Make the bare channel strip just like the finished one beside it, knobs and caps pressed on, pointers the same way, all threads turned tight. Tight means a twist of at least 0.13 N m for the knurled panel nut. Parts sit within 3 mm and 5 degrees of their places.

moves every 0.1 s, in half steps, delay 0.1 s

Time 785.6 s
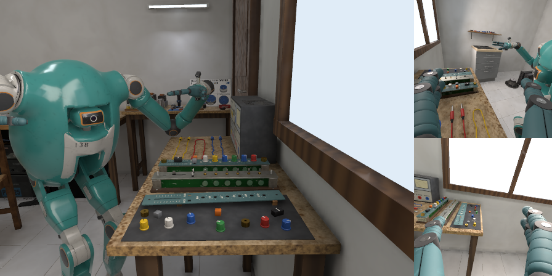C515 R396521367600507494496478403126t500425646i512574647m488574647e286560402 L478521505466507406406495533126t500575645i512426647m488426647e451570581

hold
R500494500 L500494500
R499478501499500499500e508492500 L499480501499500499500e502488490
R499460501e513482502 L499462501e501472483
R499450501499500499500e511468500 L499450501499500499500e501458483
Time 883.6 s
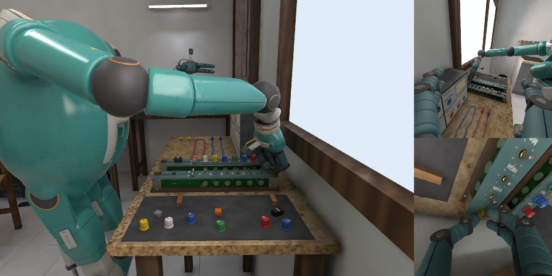C515 R544565417523587544444474579010t500486644i512515646m488511647e467506352 L487496526529508404404495471126t500575645i512426647m488426647e420543565

R496510502500524500500m500495500
R494510501501544502500m500495500
R494510501501554502500t500503499i500496499m500497498
R494510501501556502500t500512495i500489496m500491495
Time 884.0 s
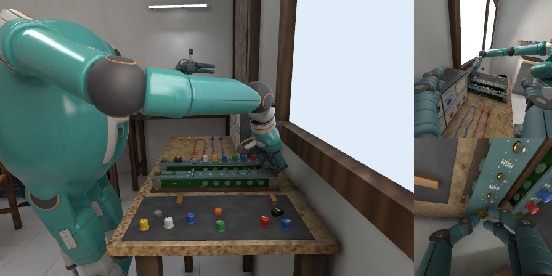C515 R544565417532586539463474589007t500486644i512516646m488506647e465505349 L487496526529508404404495471126t500575645i512426647m488426647e420543565

R491510500501556502500t500521489i500482492m500486491
R490508503501556502500t500521489i500480491m500486492
R491506505501556502500i500479491m500490495
R492506507501556502500
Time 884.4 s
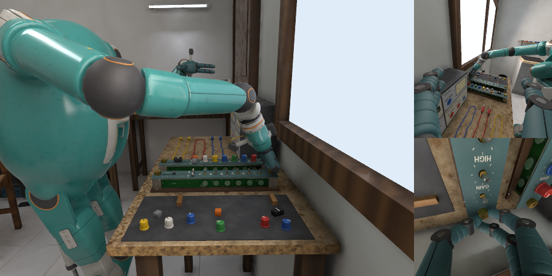C515 R544566416545586522502474597000t500490643i512515646m488497641e466507350 L487496526529508404404495471126t500575645i512426647m488426647e420543565

R493506508501554502500e505540534
R494506510500552500500i500479491e489590556
R494506510500552500500e473630585
R495508507501554502500e466630609
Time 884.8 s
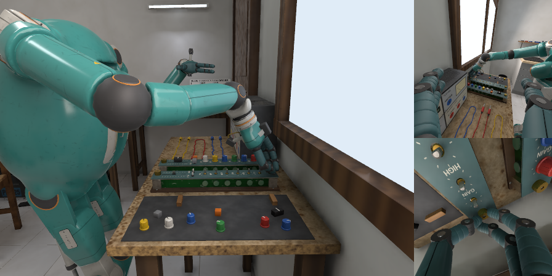C515 R544565416550586503539474589000t500490643i512514646m488496641e463523361 L487495526529508404404495471126t500575645i512426647m488426647e420543565

R494510506501540502500e476582586
Re489532538
hold
hold
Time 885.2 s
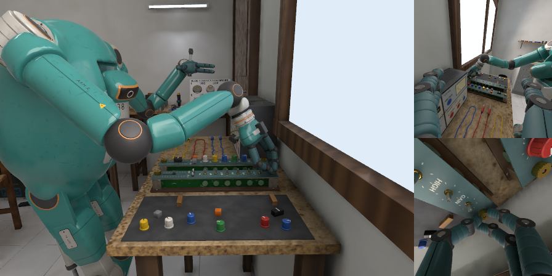C515 R543565416549587492557474578000t500490643i512514646m488496641e461533372 L487495526529508404404495471126t500575645i512426647m488426647e420543565

R496502505t500516492i500482493m500494497
R496498505501494502500t500507498i500492498m500498499
R498496501501456502500t500499500i500501500m500501500
R502498499500414500500t500498500i500501500m500502500
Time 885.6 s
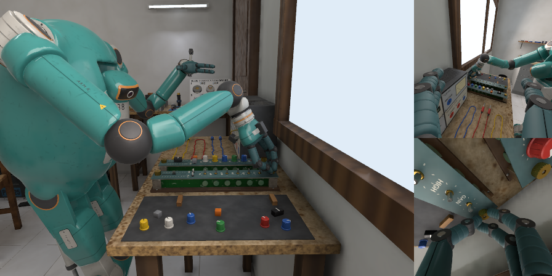C515 R543565416549587495553475581000t500489644i512515646m488496642e460533369 L487496526529508404404495471126t500575645i512426647m488426647e420543565

R504498498500398500500t500498499i500503499m500503500
R506498499500400500500
R507500501502404499500i500500499e512454464
R505502502502404499500i500498500e527438474
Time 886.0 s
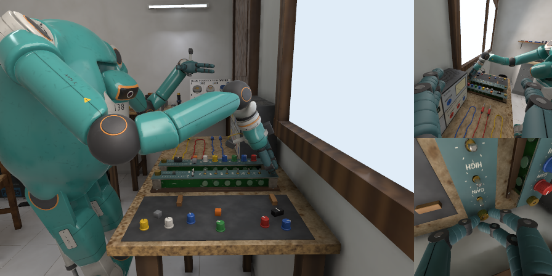C515 R544565417540587529485475596006t500485643i512518646m488499642e460525357 L486495526529508405404495471126t500575645i512426647m488426647e420543565

R503502501502420499500e533438489
R503502501503458501500
R499502503501486502500
hold
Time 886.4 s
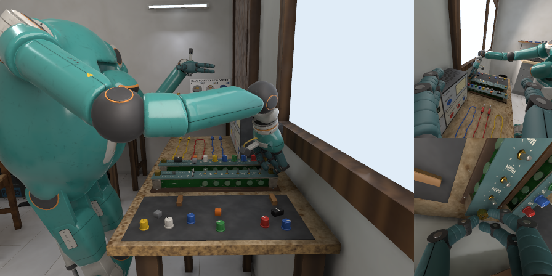C515 R544565417523586545445474579005t500485643i512516646m488499642e464517356 L487495526529508405404495471126t500575645i512426647m488426647e420543565

R498502501
R498502501
Rt500495502i500497501m500505505
R499504503
R502508504499502498500i500496501
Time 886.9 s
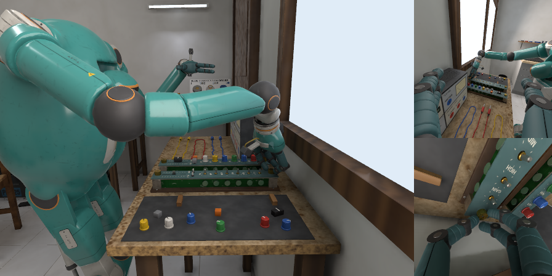C515 R544565417522587545444474579006t500485643i512515646m488501643e464517356 L487495526529508404404495471126t500575645i512426647m488426647e420543565

R501510502i500495500
R500512500498500501500t500499501i500498499m500498499
Rt500510497i500491496m500491496
R500512500501508502500t500518492i500483492m500484492
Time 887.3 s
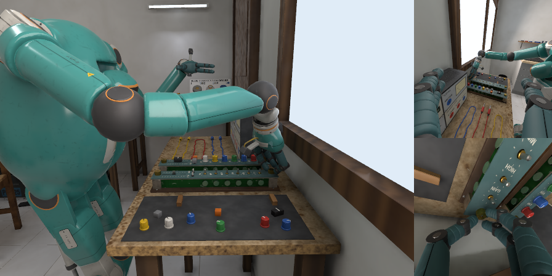C515 R544565417523587544444475579007t500484644i512513647m488504646e464517356 L486495526529508404404495471126t500575645i512426647m488426647e420543565

R498510501501530502500t500521490i500480490m500483491
R496508502500548500500t500519491i500479490m500489493
R497508504500556500500t500519491i500479490m500491494
R497508504500558500500m500491495
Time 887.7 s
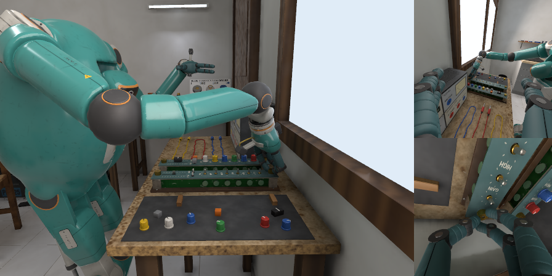C515 R544565417533587537466474590000t500488643i512512646m488494641e462519354 L486496526529508404404495471126t500575645i512426647m488426647e420543565

R499508503500556500500
R497508504500556500500
R496508502500558500500
R495508503501558502500
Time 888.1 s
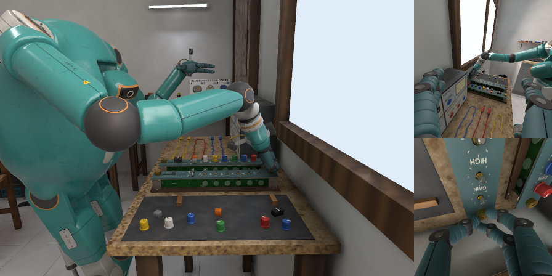C515 R544565417545587523500475597000t500487643i512512646m488493642e461521355 L487496526529508404404495471126t500575645i512426647m488426647e420543565

R496508505501558502500
R496508505500558500500
R497508506500556500500e498546564
R496510505500548500500e486564580
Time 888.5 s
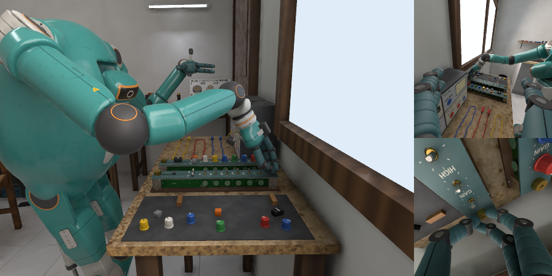C515 R544565417550586503539475588000t500487643i512512646m488493642e462525362 L487495526529508404404495471126t500575645i512426647m488426647e420543565

R499510503501530502500e487544555
R502510499
hold
hold
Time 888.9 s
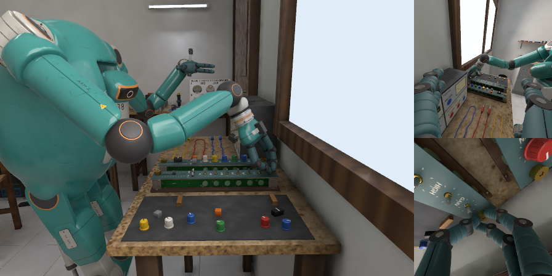C515 R543565417549587492558474577000t500488643i512510645m488493642e461533373 L486495526529508405404495471126t500575645i512426647m488426647e420543565

R502504499t500511495i500488496m500495497
R502498499500494500500t500502499i500498499m500499499
R505498497500454500500t500499500i500501500m500501500
R506498494500414500500t500498500i500502500m500502500
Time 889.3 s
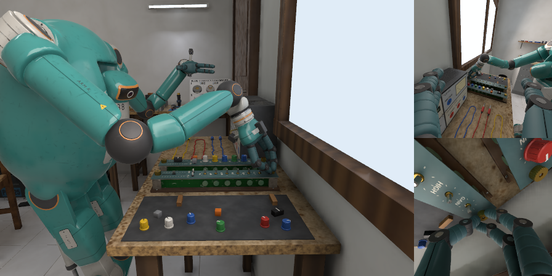C515 R543565417549587499546475585000t500486643i512511646m488494642e460533369 L487496526529507404404495471126t500575645i512426647m488426647e420543565

R506498494500398500500t500498500i500503500m500503500
R510498497502398499500m500503500e502460444
R509500500502404499500e514448458
R504502500500406500500e528432471
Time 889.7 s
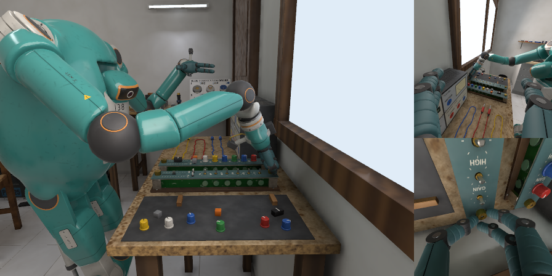C515 R544565417537587533477475594005t500484643i512514646m488497642e460524357 L487495526529508405404495471126t500575645i512426647m488426647e420543565

R504502500500422500500e533436489
R502502499502456499500
Rt500501500
Rt500502500
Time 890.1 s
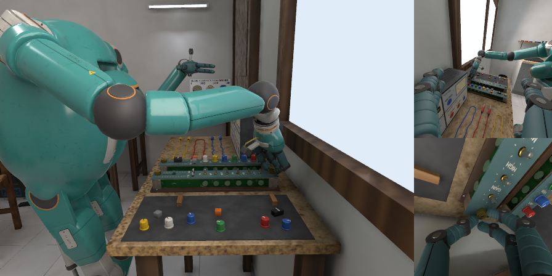C515 R544565417523586544444474579005t500484643i512514646m488498642e465516356 L487496526529508404404495471126t500575645i512426647m488426647e420543565

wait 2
Rt500502499
R498504501
hold
R498504501499500503500
hold
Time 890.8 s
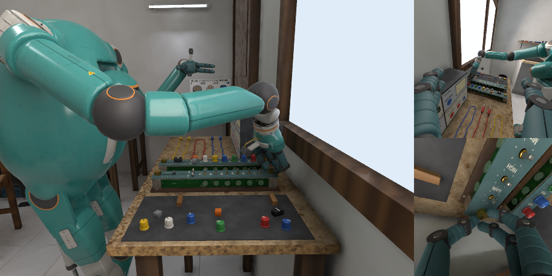C515 R544565417523587544445474579003t500485643i512514646m488498642e465516356 L487495526529508404404495471126t500575645i512426647m488426647e420543565

hold
R500504500500500500500t500494503i500497501m500506505
R500506500
Ri500496501
R499510498t500504499i500495498m500496498
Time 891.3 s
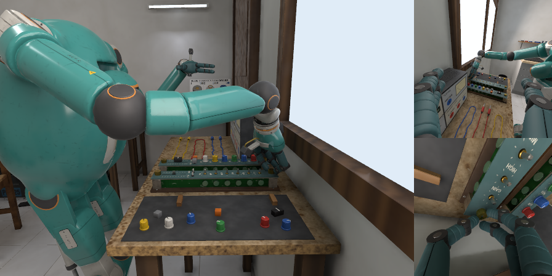C515 R544565417523587544444474579006t500484643i512513647m488502646e465516356 L486495526529507404404495471126t500575645i512426647m488426647e420543565

Rt500514494i500489494m500488493
R499510498501504502500t500522489i500483490m500483489
R497508499501522502500t500519491i500482491m500487492
R496508500500544500500t500518491i500480491
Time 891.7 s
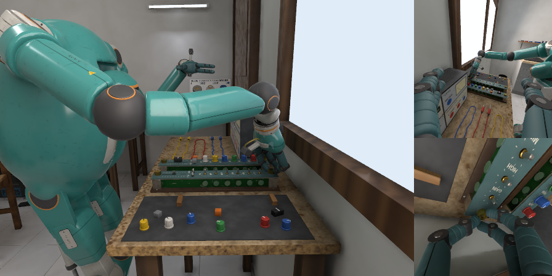C515 R544565417524587544447474581000t500488642i512513646m488494642e464517355 L487496526529508404404495471126t500575645i512426647m488426647e420543565

R494506501500554500500
R494506501500556500500m500491495
R495508503500556500500t500518491
R497508504500558500500
